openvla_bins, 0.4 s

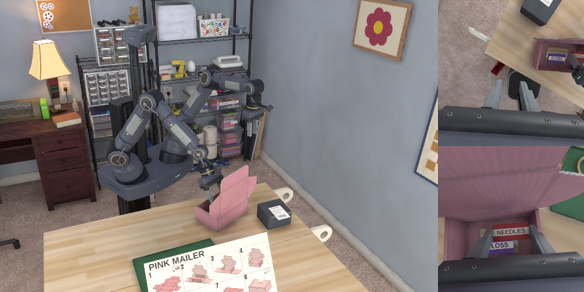R -3 237 1715, 36 93 10, -68 33 -66, 64. L 157 -65 1816, 0 89 46, -67 34 -66, 30. Base. Camera 1120, 1 -89 -46

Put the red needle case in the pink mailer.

151 120 144 128 126 127 135 128 128 128 128 128 128 70 128 128 128
